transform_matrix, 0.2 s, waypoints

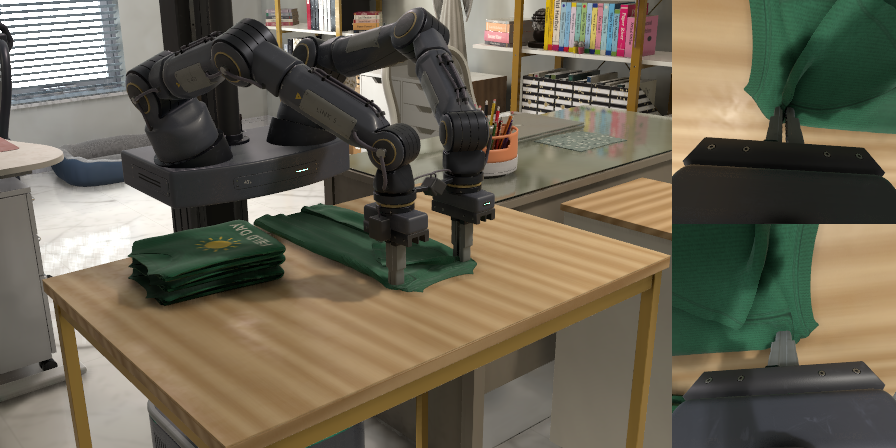R 648 -77 17, 1 0 -100, 100 1 1, 0. L 642 85 16, 0 0 -100, -100 0 0, 4. Base. Camera 1578 -885 531, -76 56 -32, 60 80 -3
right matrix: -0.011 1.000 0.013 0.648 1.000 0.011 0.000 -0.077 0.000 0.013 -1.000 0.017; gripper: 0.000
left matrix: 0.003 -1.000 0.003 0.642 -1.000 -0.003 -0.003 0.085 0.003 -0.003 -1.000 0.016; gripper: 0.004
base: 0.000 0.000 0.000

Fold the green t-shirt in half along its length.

right matrix: -0.011 1.000 0.005 0.647 1.000 0.011 0.000 -0.077 0.000 0.005 -1.000 0.017
left matrix: 0.003 -1.000 -0.001 0.641 -1.000 -0.003 -0.002 0.085 0.002 0.001 -1.000 0.012; gripper: 0.000
